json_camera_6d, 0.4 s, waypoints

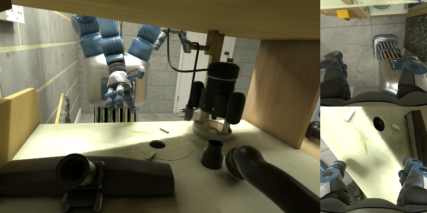R -120 -2 625, 22 96 -18, -25 -12 -96, 112, tips 0 -68 116, 15 67 117, -15 67 117. L 55 -259 811, -9 95 31, -96 0 -28, 115, tips 0 72 116, 15 -71 117, -15 -71 117. Camera 306, 9 -95 -31
{"right": {"position": [-0.120, -0.002, 0.625], "rotation": [0.943, -0.257, -0.210, -0.247, -0.121, -0.961], "gripper": 0.112, "thumb": [0.000, -0.068, 0.116], "index": [0.015, 0.067, 0.117], "middle": [-0.015, 0.067, 0.117]}, "left": {"position": [0.055, -0.259, 0.811], "rotation": [0.266, 0.327, -0.907, -0.959, -0.001, -0.282], "gripper": 0.115, "thumb": [0.000, 0.072, 0.116], "index": [0.015, -0.071, 0.117], "middle": [-0.015, -0.071, 0.117]}}

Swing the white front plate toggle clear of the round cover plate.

{"right": {"position": [-0.070, 0.025, 0.610], "rotation": [0.676, -0.444, -0.588, -0.668, -0.032, -0.743], "gripper": 0.112, "thumb": [0.000, -0.068, 0.116], "index": [0.015, 0.066, 0.117], "middle": [-0.015, 0.066, 0.117]}, "left": {"position": [0.055, -0.259, 0.811], "rotation": [0.266, 0.327, -0.907, -0.959, -0.002, -0.282], "gripper": 0.115, "thumb": [0.000, 0.072, 0.116], "index": [0.015, -0.071, 0.117], "middle": [-0.015, -0.071, 0.117]}}
